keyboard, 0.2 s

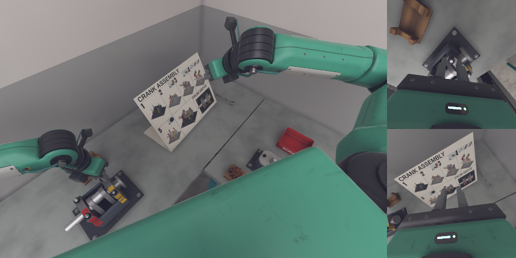R 61 330 469, -36 71 60, 86 0 52, 25. L -328 549 190, 0 100 0, 99 0 -14, 25. Base. Head -22 54. Camera 685, 0 81 59, 100 0 0

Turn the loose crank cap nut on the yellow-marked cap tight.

L> q25
